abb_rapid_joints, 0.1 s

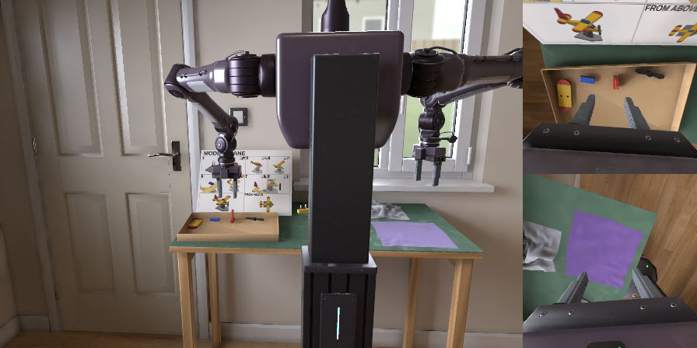R joints 113 81 -129 117 -74 -4 15, 366 -371 213, -1 0 -100, -94 -34 0, 76. L joints 92 53 -126 86 -57 4 -62, 482 357 119, -1 0 -100, -9 -100 0, 50. Torso joints 843. Base. Camera -915 117 514, 97 7 -21, 7 -100 -1
T_ROB_R: MoveAbsJ [113.5,81.3,-128.9,117.4,-74.5,-3.8,14.5], vmax, fine, tool0;
T_ROB_R: g_MoveTo 76.2;
T_ROB_L: MoveAbsJ [92.4,53.5,-125.6,85.5,-56.8,4.3,-62.2], vmax, fine, tool0;
T_ROB_L: g_MoveTo 49.9;
Set_torso [842.6];
Set_base [0.0,0.0,0.0];

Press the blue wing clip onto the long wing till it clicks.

T_ROB_R: MoveAbsJ [113.4,81.2,-129.0,117.3,-74.4,-3.8,14.5], vmax, fine, tool0;
T_ROB_L: MoveAbsJ [87.7,54.3,-124.0,76.8,-54.8,6.5,-74.1], vmax, fine, tool0;
